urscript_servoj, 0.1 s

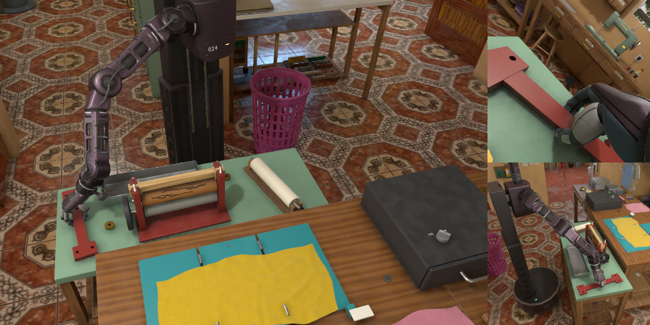R joints 45 71 -101 50 61 -41 113, 295 -668 15, 1 -1 -100, -17 -98 0, 26, tips 13 20 104, 19 59 105, 5 59 105, -9 36 47, -18 35 43. Torso joints 742. Base. Camera 1332 -777 1080, -60 45 -66, 58 81 2
servoj([0.7924, 1.2411, -1.7571, 0.8775, 1.0652, -0.7104, 1.9754])
rq_move(171)
set_thumb([0.013, 0.020, 0.104])
set_index([0.019, 0.059, 0.105])
set_middle([0.005, 0.059, 0.105])
set_ring([-0.009, 0.036, 0.047])
set_little([-0.018, 0.035, 0.043])
set_torso([0.742])
set_base([0.000, 0.000, 0.0000])

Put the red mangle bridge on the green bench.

servoj([0.7887, 1.2345, -1.7560, 0.8667, 1.0696, -0.7082, 1.9720])
rq_move(212)
set_thumb([0.013, 0.019, 0.104])
set_index([0.019, 0.060, 0.105])
set_middle([0.005, 0.060, 0.105])
set_ring([-0.009, 0.035, 0.047])
set_little([-0.018, 0.035, 0.042])
set_base([0.000, 0.000, -0.0002])
